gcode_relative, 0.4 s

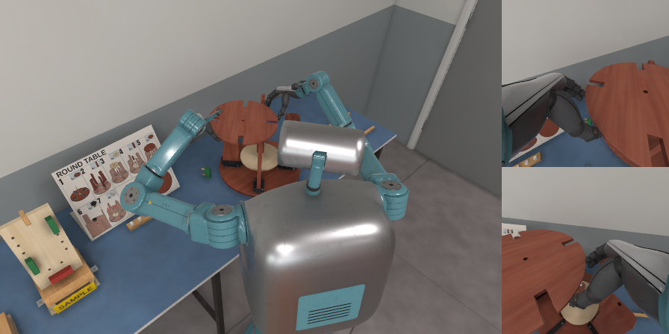R 648 -42 355, -17 54 -82, 97 26 -3, 75, tips 9 3 124, 18 94 125, 4 91 125. L 560 211 355, 21 -53 -82, -92 -40 3, 73, tips 10 -4 124, 18 -93 125, 4 -90 125. Base. Camera -515 305 1216, 70 -16 -70, -21 -98 2

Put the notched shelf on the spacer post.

T1 G91 G1 X0.0 Y0.0 Z0.0 A0.0 B0.0 C0.0 S59.6
T1 M100 (thumb) -0.1 4.0 -0.3
T1 M100 (index) 0.0 -3.1 -0.3
T1 M100 (middle) 0.0 -1.1 0.0
T2 G91 G1 X0.0 Y0.0 Z0.0 A0.0 B0.0 C0.0 S72.5
T2 M100 (thumb) -0.1 2.7 0.2
T2 M100 (index) 0.2 -2.1 0.4
M100 (base) 66.8 -75.5 0.1
